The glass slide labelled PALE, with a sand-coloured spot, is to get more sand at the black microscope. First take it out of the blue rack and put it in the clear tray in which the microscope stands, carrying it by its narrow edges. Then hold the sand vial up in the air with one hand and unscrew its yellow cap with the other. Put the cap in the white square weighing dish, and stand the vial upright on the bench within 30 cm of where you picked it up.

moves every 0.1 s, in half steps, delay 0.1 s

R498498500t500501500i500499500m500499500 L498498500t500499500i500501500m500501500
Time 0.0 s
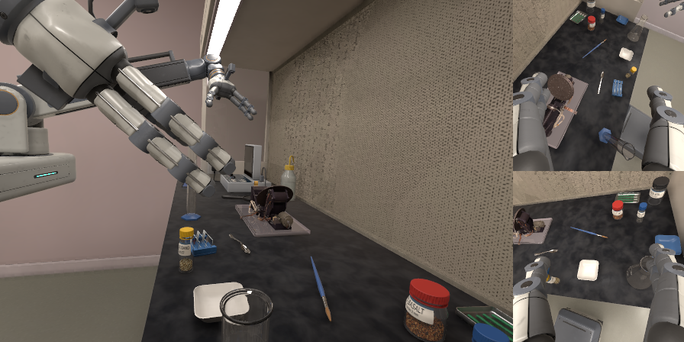C507 R485504313566563541540516410126t500425646i512574647m488574647e422471300 L481478447538567436419490442126t500575645i512426647m488426647e437446474

R498502506500500502500t500509500i500491500m500491500 L498504498500498502500t500491500i500509500m500509500
R497508514499500508500t500512500i500488500m500488500 L498514494502494504500t500488500i500512500m500512500
R496516526501502514500t500511500i500489500m500489500 L499528488505488508500t500489500i500511500m500511500
R495524538500504522500t500508499i500490499m500490499 L501540484507484513500t500492500i500511500m500511500
R494532550500504528500t500506500i500489500m500489500 L502552478507478519500t500493500i500510500m500510500
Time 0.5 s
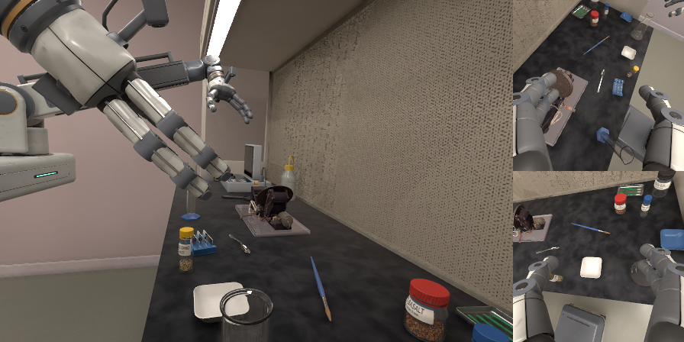C507 R484507316562567540538519409106t500438646i512561647m488561647e423471302 L481482445538570440423488437107t500563646i512439647m488439647e436448472

R494538560499506534500t500506500i500489500m500489500 L502562476508474523500t500494500i500504500m500504500
R491542566499508538500t500506500i500488500m500488500 L502570472510470523500t500494500i500504500m500504500
R489544565497510540500t500507500i500489500m500489500 L502572472512470523500t500501500i500503500m500503500
R487542565495510538500t500508500i500489500m500489500 L500572470512468521500t500491501i500513500m500513500
R485540563493512536500t500508500i500488500m500488500 L500572472512468521500t500498500i500501500m500501500
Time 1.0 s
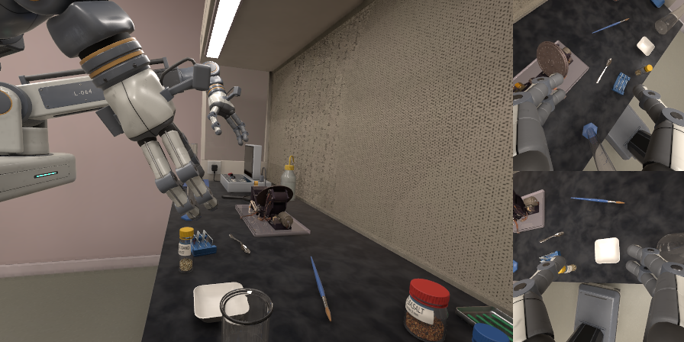C507 R482518332541584536524528407079t500447646i512544647m488544647e432471315 L482500439536581455443481420091t500556646i512448647m488448647e437456460

R483536561489514535500t500509500i500488500m500488500 L498570470513468519500t500490500i500506500m500506500
R482534557485516535500t500509500i500488500m500488500 L498570470513468517500t500502499i500495500m500495500
R480530555484518531500t500509500i500495500m500495500 L496570470515466513500
R478528555482518529500t500511500i500495500m500495500 L494570469517466511500
R478524553480520527500t500512500 L492568469517466509500
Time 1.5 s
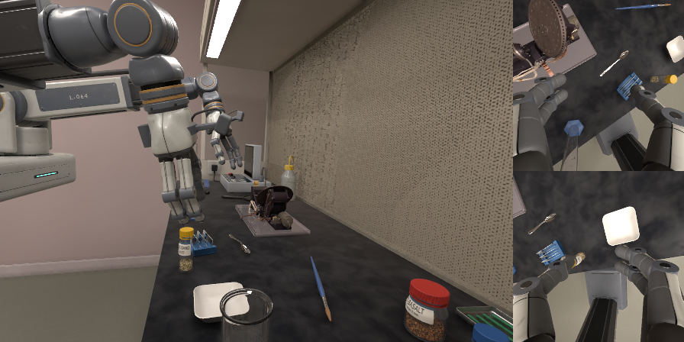C507 R478528346519596521503521402052t500461646i512530647m488530647e440473333 L482519432534591475472484405086t500552646i512449647m488449647e437467444

R480520549480520525500t500503499i500495499m500495499 L492566469518464505500
R481516541480518521500t500511497i500489497m500489497 L490564469520464501500
R484514533483514517500t500504499i500498499m500498499 L486558469520466497500
R486510525487512511500t500511498i500495499m500495499 L484554467521468494500
R491506517491508507500t500499501i500506501m500506501 L485552465521468490500
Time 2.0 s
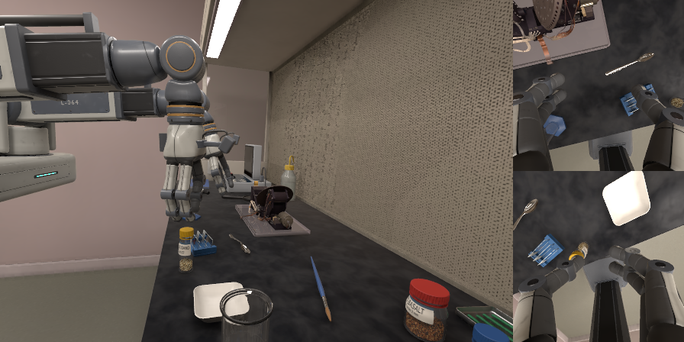C507 R473533356504600504486505401031t500473644i512521645m488521645e446475351 L480535426535594498499498400088t500553646i512448647m488448647e433479425

R493500510496504504500i500505501m500505501 L483550459519470485500
R498498504498502502500 L483546453517472481500
Rt500498501 L482540449516474475500
L482536445516478471500
L482530443514482469500
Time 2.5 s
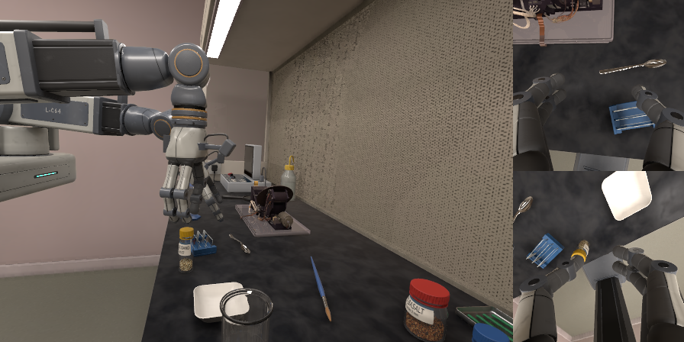C507 R472534358500600500482500402037t500472645i512527646m488527646e447475355 L477548414547585525528513405088t500553646i512448647m488448647e424493406

L484522443510486469500
L486514449508490469500
L489510457506494472500
R498498500 L492506467503496480500
L494504477501498486500
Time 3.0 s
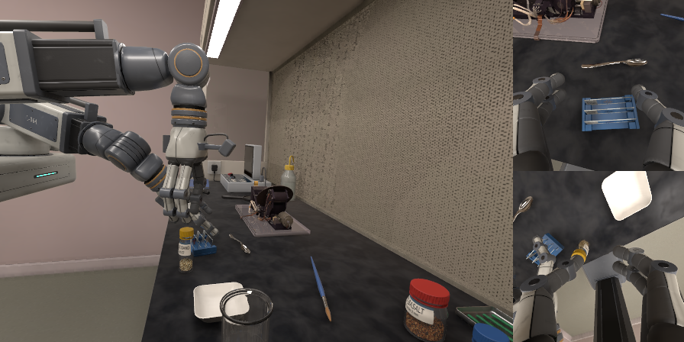C507 R472534358500600500482500402038t500472646i512527646m488527646e447475355 L474553401564568537540512409088t500553646i512448647m488448647e413505389

L497500488501498492500
L496498496500500496500
L498498500
hold
hold
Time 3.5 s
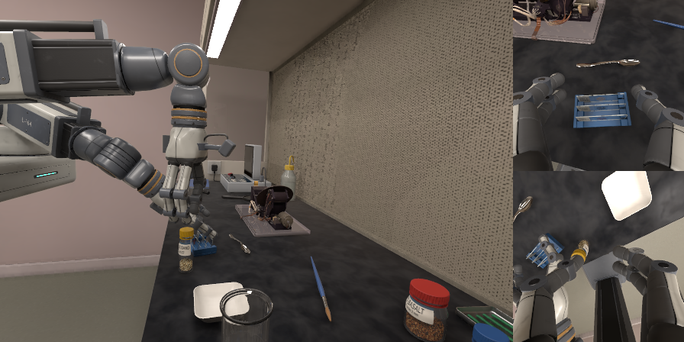C507 R472534358500600500482500402038t500472646i512527646m488527646e447475355 L473553399567564538541511409088t500553646i512448647m488448647e410508386

hold
hold
R498496500 L498496502
hold
R496496500 L498496502
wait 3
L498506500
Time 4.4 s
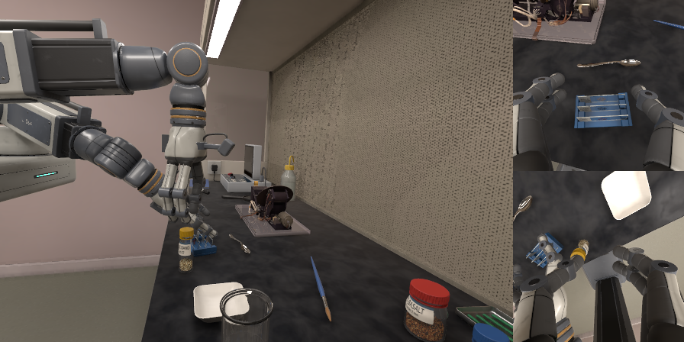C507 R472534358500600500482500402038t500472646i512527646m488527646e447475355 L473553399567564538541511409088t500553646i512448647m488448647e410507387

L500514500
L500520498502500500500
L502520498
L500518498
L500514500
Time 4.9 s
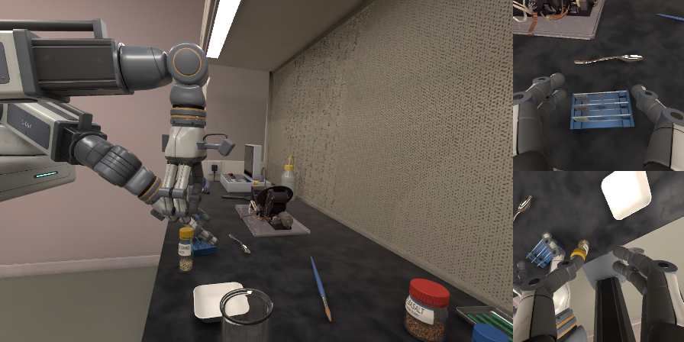C507 R472534358500600500482500402038t500472646i512527646m488527646e447475355 L474557399567564538541512410088t500553646i512448647m488448647e411510386

L500506500
hold
hold
Lt500492500i500507500m500507500
Li500511500m500511500
Lt500494500
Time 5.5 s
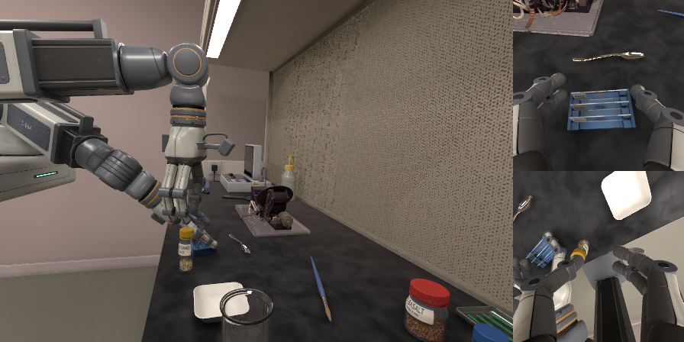C507 R472534358500600500482500402038t500472646i512527646m488527646e447475355 L474559399567564538541511410081t500550646i512451647m488451647e411512386

Lt500499500i500504500m500504500
Lt500503500i500502500m500500499
Lm500501500
Lt500501500i500502500m500502500
Lt500499500m500503500
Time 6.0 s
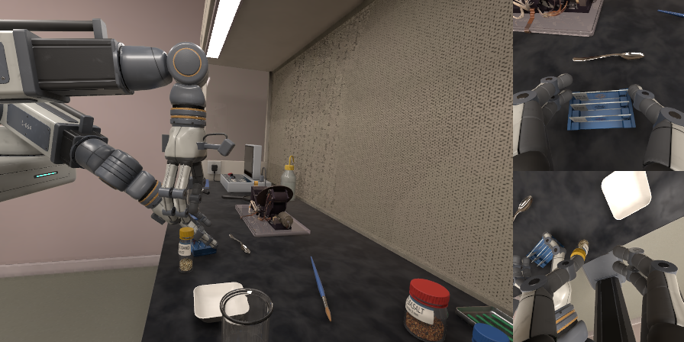C507 R472534358500600500482500402038t500472646i512527646m488527646e447475355 L474559399567564538541511410074t500549646i512458647m488457647e411512386

Lt500496500i500501500m500501500
Lt500494500m500501500
Lt500499500
Lt500499500i500501500m500503500
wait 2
L500496500
L500492500
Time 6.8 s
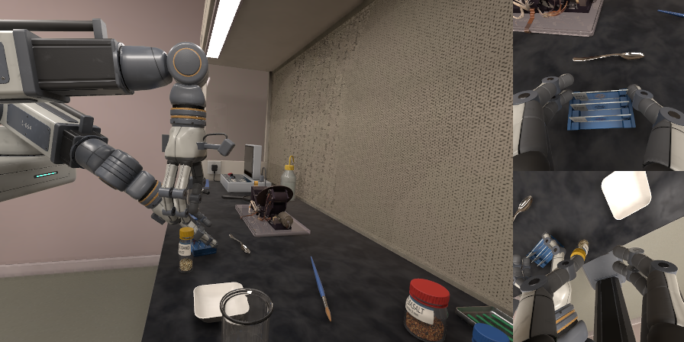C507 R472534358500600500482500402038t500472646i512527646m488527646e447475355 L474559399567564538541511410071t500547646i512460647m488458647e411512386

L500488502
L500484502
L502476502
L504470502
L509462511
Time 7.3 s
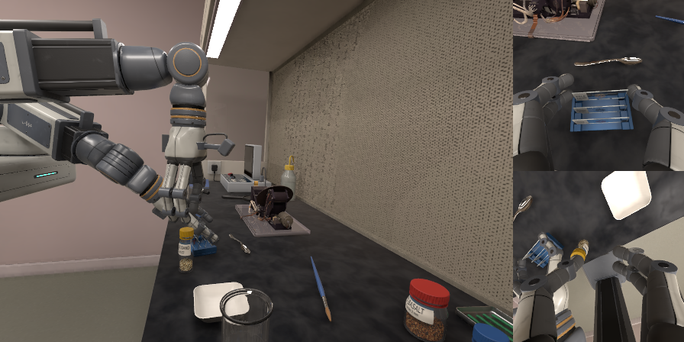C507 R472534358500600500482500402038t500472646i512527646m488527646e447475355 L475555399566564538541511410071t500547646i512460647m488458647e412510386

L518460521500504500500
L533476547500512502500
R498498504 L545498570498518502500
R497498512 L552510588498520498500
R492500521 L551508594500520494500
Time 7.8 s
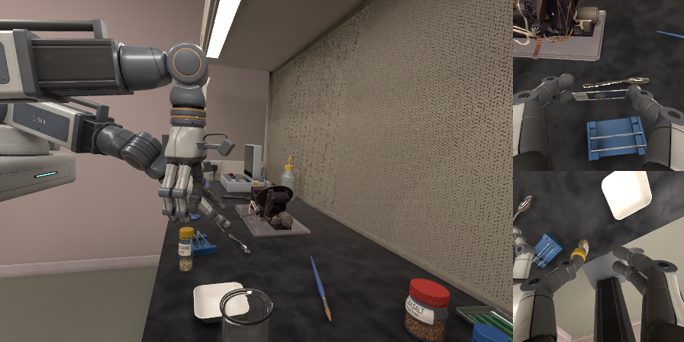C507 R472534358500600500482500402038t500472646i512527646m488527646e447475355 L481550407568565533535511407071t500547646i512460647m488458647e416505395

R490502529 L545504596503518492500
R488504533 L541500589505514492500
R485504537 L543504567503510492500
R485504535 L545508545502506494500
R488502529 L536510525
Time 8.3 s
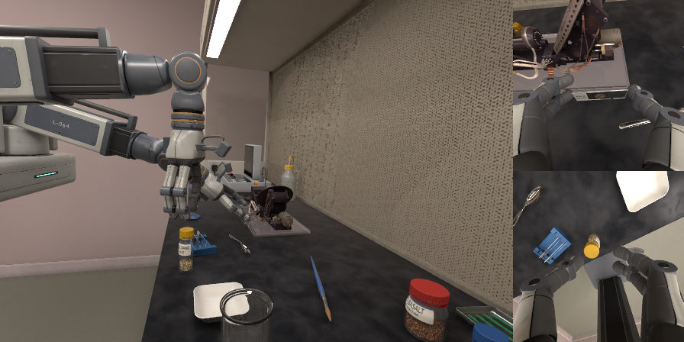C507 R470535366500600500482500402038t500472646i512527646m488527646e445476361 L494552429575561524522511403071t500547646i512460647m488458647e423508416

R492502521 L525508512
R495500514 L512504503
hold
hold
hold
hold
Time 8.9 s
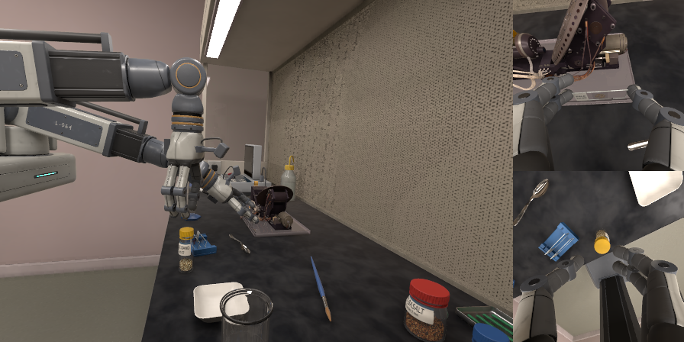C507 R468536371500600500482500402038t500472646i512527646m488527646e443477365 L500554433576560524521512403071t500547646i512460647m488458647e428511419

hold
L498496498
L498496496
hold
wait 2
L510506505
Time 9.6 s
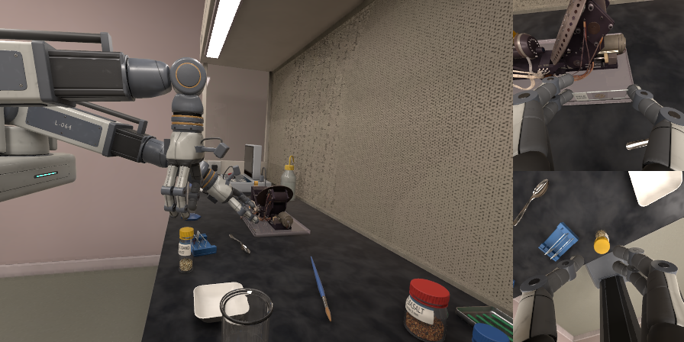C507 R468536371500600500482500402038t500472646i512527646m488527646e443477365 L500554432576560524521512403071t500547646i512460647m488458647e428511419

L519514507498500500500
L518518505
L510514503
L508510503
L510506505
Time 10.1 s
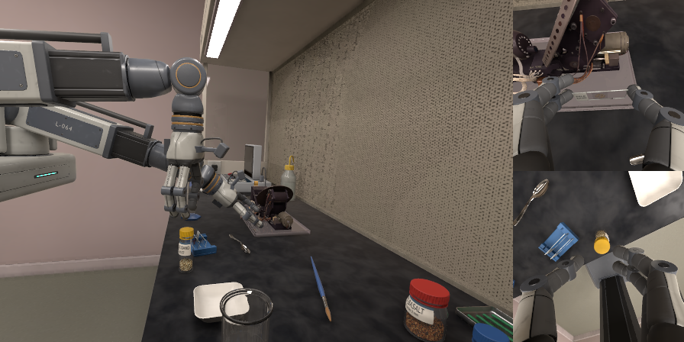C507 R468536371500600500482500402038t500472646i512527646m488527646e443477365 L503558433576560523521511403071t500547646i512460647m488458647e432514420

L510506505
L510506503
L508508503
L506506502t500499500m500502500
Lt500499500m500501500
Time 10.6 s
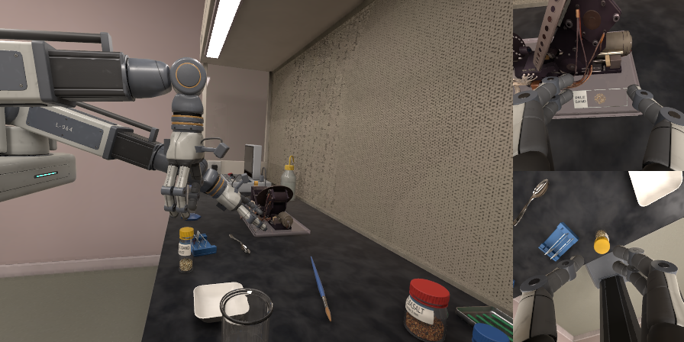C507 R468536371500600500482500402038t500472646i512527646m488527646e443477365 L506560434576560523521511403071t500547646i512460647m488458647e435516420

L500496500t500501500i500499500m500499500
Lt500502500i500497500m500498500
Lt500504500i500496500m500496500
Lt500504500i500495500m500496500
Lt500501500i500493500m500495500
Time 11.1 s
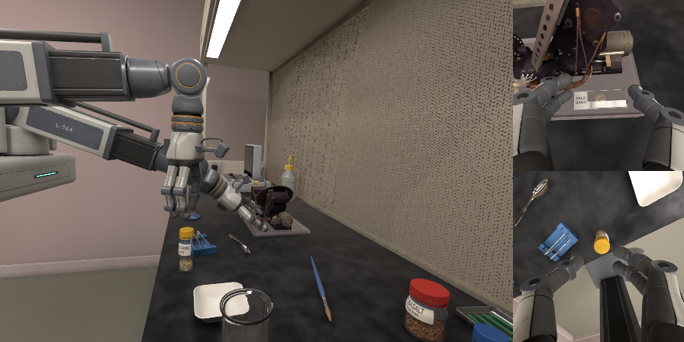C507 R468536371500600500482500402038t500472646i512527646m488527646e443477365 L506560434576560523521511403076t500550646i512457647m488456647e435516420

hold
hold
R500508498 L488492497
R502520494 L475484492
R502532494 L457474487500502500500
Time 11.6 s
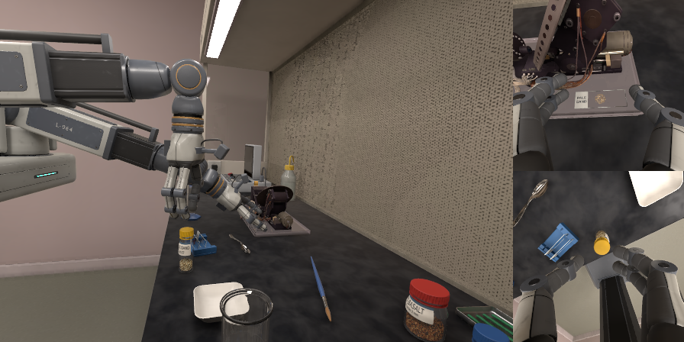C507 R469537370500600500482500402038t500472646i512527646m488527646e443477365 L505560434576560523521511403082t500550646i512451647m488452647e435516420

R502536494t500502500i500499501m500499501 L447468482500504502500t500495500i500502500m500503500
R500534498t500504499i500498500m500498500 L452480474499510510500t500487500i500511500m500511500
R498526498500502500500t500503500i500498500m500498500 L465500463499520520500m500511500
R498514500t500505500i500495500m500495500 L483516457498528524500i500511500m500512500
Ri500495500m500495500 L497522456496532526500t500499500i500501500m500502500
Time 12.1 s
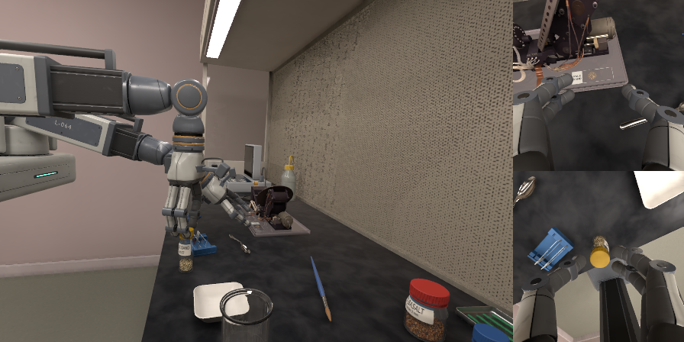C507 R469545369500600500481500402033t500475645i512525646m488525646e444484364 L495557427573567516510512401061t500539646i512460647m488461647e426510419

Rt500505500i500495500m500495500 L504520452494534522500t500489498i500508499m500508499
Rt500505500i500495500m500495500 L506512450493536516500t500495500i500505500m500504500
Rt500505500i500495500m500495500 L506502446491538511500t500489498i500510498m500510498
Rt500505500i500495500m500495500 L508496444491540507500t500501501i500502500m500501500
Rt500504499i500497499m500497499 L506492442490540505500
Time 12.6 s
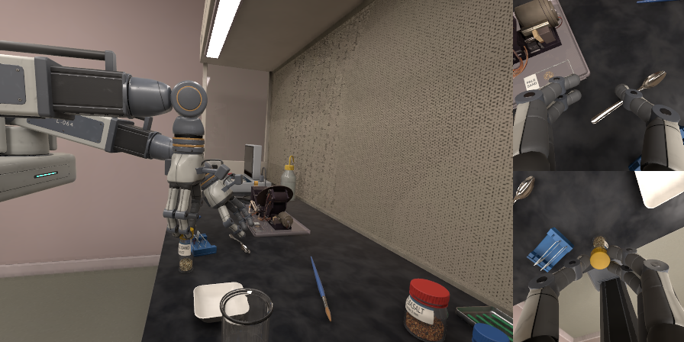C507 R469546369500600500481500402020t500481646i512519647m488518647e444485364 L496561414563577491479506403042t500529645i512470646m488471646e432508420

Rt500514494i500490496m500490496 L506490444488540501500t500504501m500497501
Rt500524488i500482492m500482492 L508484444488540499500
Rt500527485i500479491m500479491 L508478444486538495500i500499500
Rt500527486i500478491 L508470444487538491500
Rt500526487 L508466448487536489500
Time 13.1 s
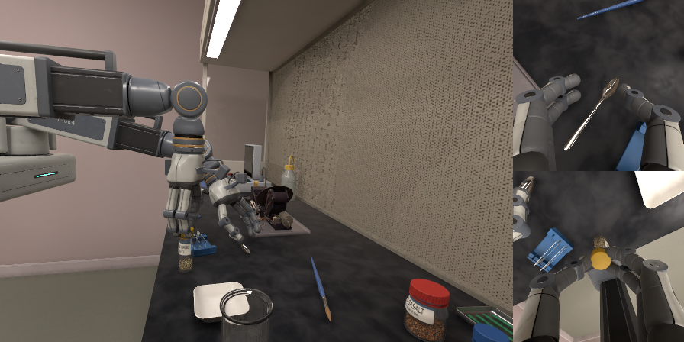C507 R469546369500600500481500402016t500484645i512517646m488517646e444485364 L498558401556576466450498413047t500533646i512469647m488468647e439507421

L510464451485536487500
L510462453485536485500
L512458453485534481500
L511456455486532479500
L509454457483532481500
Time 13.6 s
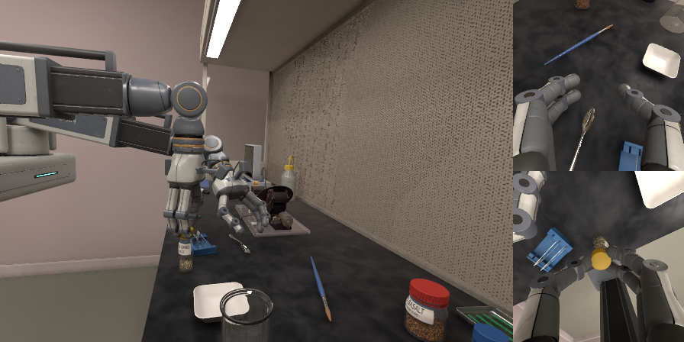C507 R469546369500600500481500402016t500484644i512517646m488517646e444485364 L501549387550564441425497433048t500533646i512468647m488468647e445506423

L509454461485530481500
L509460467487524481500
L506466472489520483500
L503474480491514489500
L503482486492510493500
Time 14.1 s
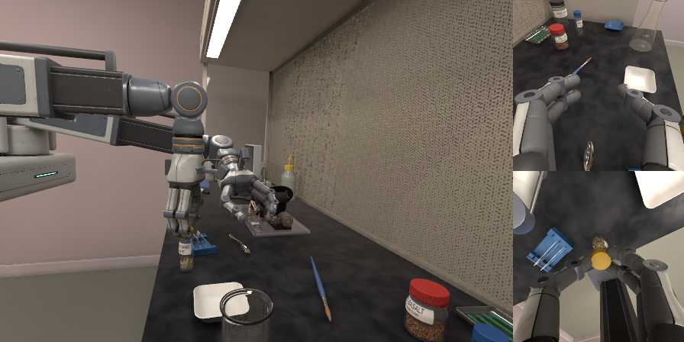C507 R469546369500600500481500402016t500484644i512518646m488516646e444485364 L503538377542547423411504454048t500533646i512468647m488468647e452505423

L501490492496506496500
hold
hold
hold
R498484500
R500468500
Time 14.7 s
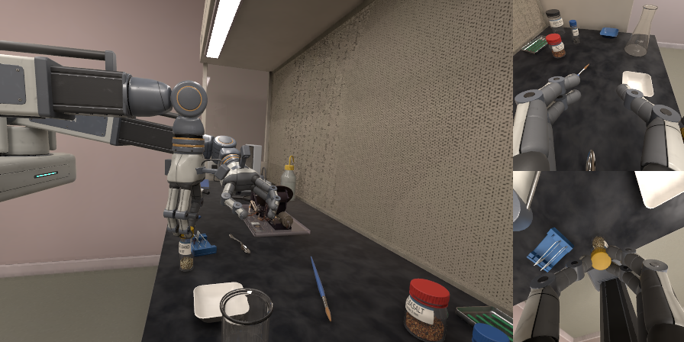C507 R469546369500600500481500402016t500484644i512518646m488516646e444485364 L504537375541545420410505457048t500533646i512468647m488468647e454505423

R504450496500502500500
R513440493502508500500
R529446484504520502500
R546462475506530504500
R557480468506536506500
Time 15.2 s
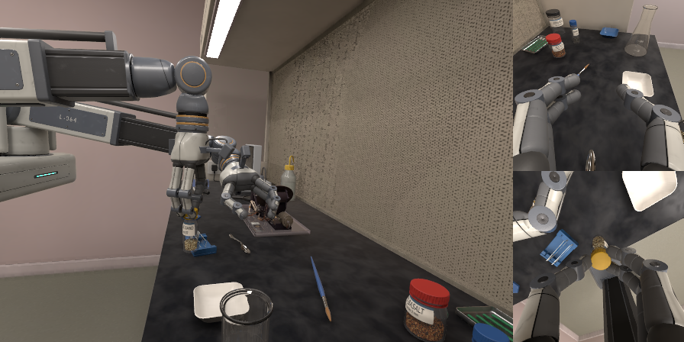C507 R472535368499600501475501403016t500484644i512518646m488516646e447476362 L504537376541545420410505457048t500533646i512468647m488468647e454505423

R559488468508538507500
R559492468508538505500t500525488i500477490
R559492468508538505500
R556492472506540504500
R556492478506540504500
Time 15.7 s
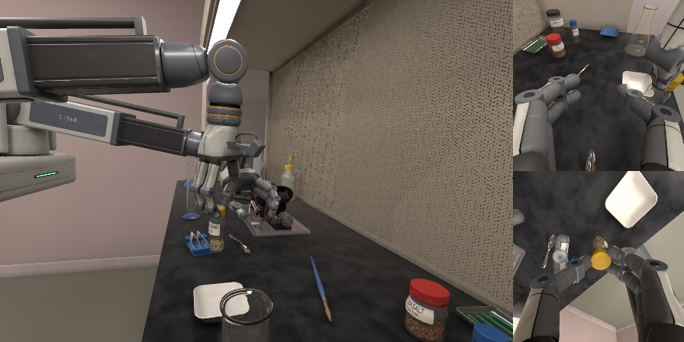C507 R487532360496600508445505417016t500484644i512517646m488516646e464473353 L504537376541545420410505457048t500533646i512468647m488468647e454505423

R557494488506538504500
R556494496508538505500
R554494506508538505500
R549494514508536505500
R541496521506530504500
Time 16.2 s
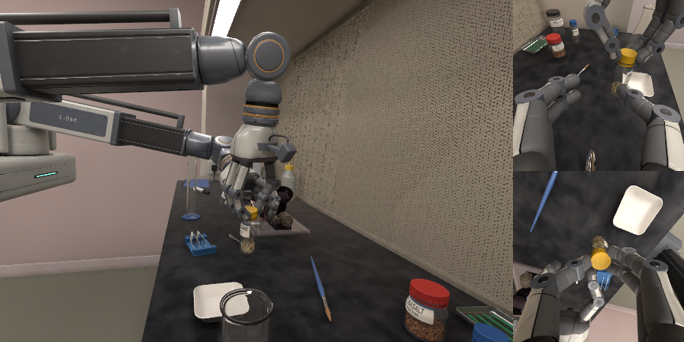C507 R502531358495599516420506440016t500484645i512517646m488516646e479473347 L504537375541545420410505457048t500533646i512468647m488468647e454505423

R533498520504524502500
R523498518504518502500
R513496513502512502500
R506496506
hold
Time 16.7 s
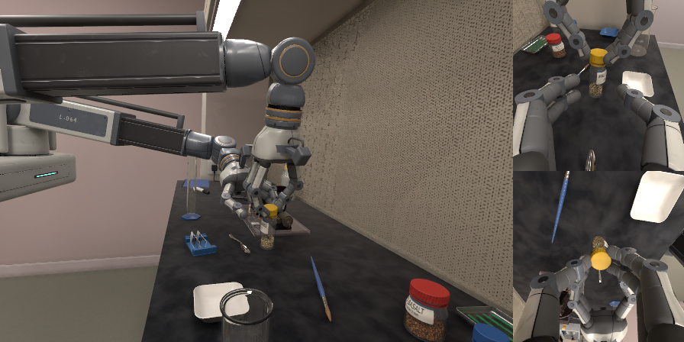C507 R510531362495598520410505458016t500484645i512517646m488516646e487473349 L504537375541545420410505457048t500533646i512468647m488468647e454505423

hold
hold
L503502492
L509508483
L518516471498500498500
L520518469498500496500t500495500i500504500m500504500
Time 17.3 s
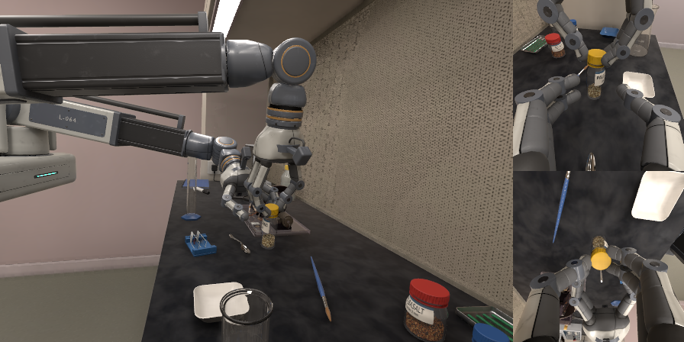C507 R511531362496598520409505458016t500484645i512517646m488516646e488473349 L505538374541545420410505457048t500533646i512468647m488468647e455506422

L516516471i500505500m500505500
L512510479t500495500i500505500m500505500
Lt500494500i500505500m500505500
L500500496t500494500i500505500m500505500
Lt500494500i500505500m500505500
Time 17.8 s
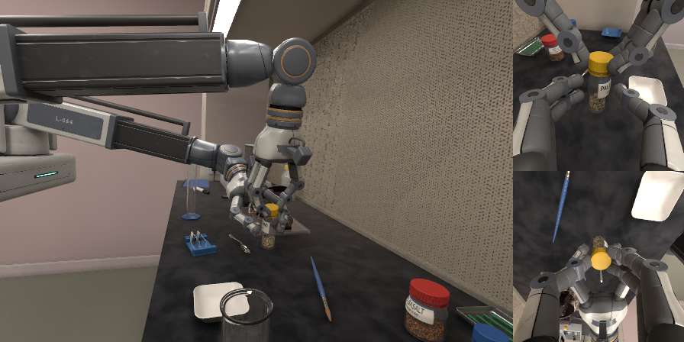C507 R511531362496598520409505458016t500484645i512517646m488516646e488473349 L509542368541544420410506457037t500527646i512473647m488474647e459510417

L498498500t500494500i500505500m500505500
Lt500494500i500505500m500505500
Lt500499500i500505500m500501500
Lt500494498i500504499m500505499
Lt500483493i500511496m500513496
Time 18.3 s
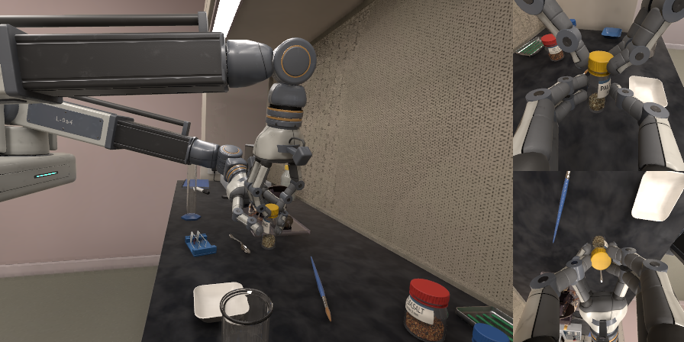C507 R511531362496598520409505458016t500484645i512517646m488516646e488473349 L509542368541544420410507457026t500521646i512479647m488478647e459510417

Lt500473487i500519492m500521492
Lt500471485i500521491m500523490
Li500522492
Li500521491
Lt500472486
L498496502
hold
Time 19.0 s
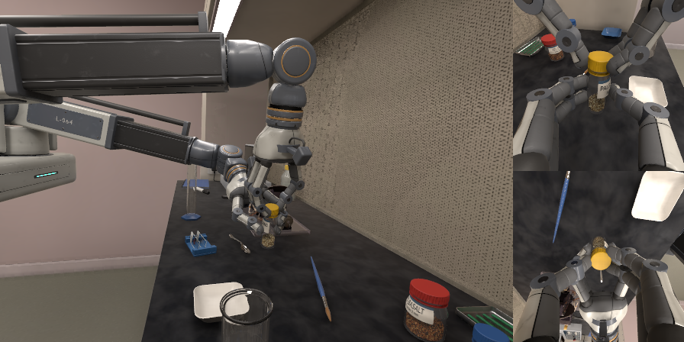C507 R511531362496598520409505458016t500484645i512517646m488516646e488473349 L509542368541544420410507457022t500519645i512480646m488480646e459510417

hold
L498496502
hold
hold
R498498500500484496500
